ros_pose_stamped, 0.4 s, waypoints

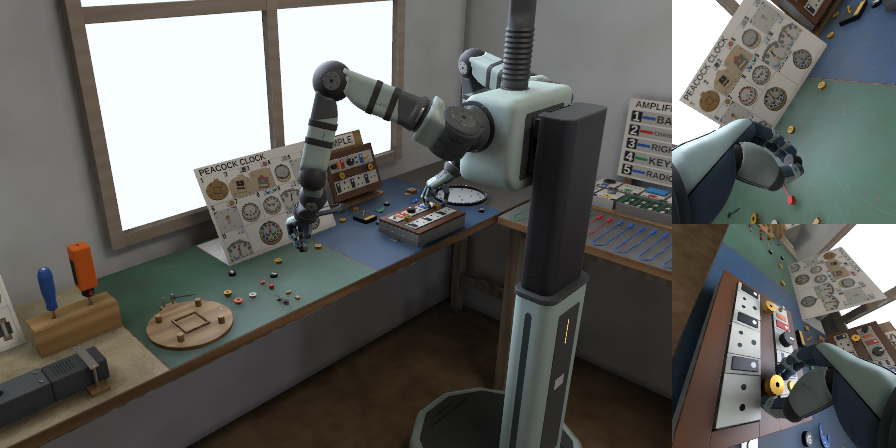R 411 -176 65, 0 0 -100, 64 77 0, 33, tips 13 17 104, 20 62 105, 5 62 105, -8 34 56. L 410 398 110, 0 0 -100, -98 19 0, 11, tips 14 -27 104, 19 -49 105, 5 -50 105, -8 -36 47. Base. Camera -725 1293 800, 68 -61 -40, -67 -74 -2
right_pose: {position: {x: 0.4109, y: -0.1757, z: 0.0655}, orientation: {x: -0.342, y: -0.940, z: -0.002, w: 0.001}}
right_gripper: {position: 0.0326}
right_thumb: {thumb_x: 0.0125, thumb_y: 0.0166, thumb_z: 0.1042}
right_index: {index_x: 0.0197, index_y: 0.0617, index_z: 0.1052}
right_middle: {middle_x: 0.0053, middle_y: 0.0618, middle_z: 0.1051}
right_ring: {ring_x: -0.0084, ring_y: 0.0337, ring_z: 0.0556}
left_pose: {position: {x: 0.4100, y: 0.3982, z: 0.1096}, orientation: {x: 0.634, y: -0.773, z: -0.001, w: 0.001}}
left_gripper: {position: 0.0108}
left_thumb: {thumb_x: 0.0141, thumb_y: -0.0265, thumb_z: 0.1042}
left_index: {index_x: 0.0194, index_y: -0.0493, index_z: 0.1049}
left_middle: {middle_x: 0.0048, middle_y: -0.0505, middle_z: 0.1048}
left_ring: {ring_x: -0.0083, ring_y: -0.0358, ring_z: 0.0470}
base: {forward: 0.0000, left: 0.0000, turn_left: 0.000}

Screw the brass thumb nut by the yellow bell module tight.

right_pose: {position: {x: 0.4112, y: -0.1750, z: 0.0647}, orientation: {x: 0.125, y: -0.992, z: -0.003, w: -0.001}}
right_gripper: {position: 0.0321}
right_thumb: {thumb_x: 0.0126, thumb_y: 0.0173, thumb_z: 0.1043}
right_index: {index_x: 0.0198, index_y: 0.0617, index_z: 0.1052}
right_middle: {middle_x: 0.0055, middle_y: 0.0617, middle_z: 0.1055}
right_ring: {ring_x: -0.0084, ring_y: 0.0337, ring_z: 0.0557}
left_pose: {position: {x: 0.4101, y: 0.3983, z: 0.1095}, orientation: {x: 0.635, y: -0.773, z: -0.001, w: 0.001}}
left_gripper: {position: 0.0000}
left_thumb: {thumb_x: 0.0141, thumb_y: -0.0405, thumb_z: 0.1002}
left_index: {index_x: 0.0191, index_y: -0.0428, index_z: 0.1026}
left_middle: {middle_x: 0.0047, middle_y: -0.0447, middle_z: 0.1019}
left_ring: {ring_x: -0.0083, ring_y: -0.0359, ring_z: 0.0470}
base: {forward: -0.0001, left: -0.0001, turn_left: 0.000}
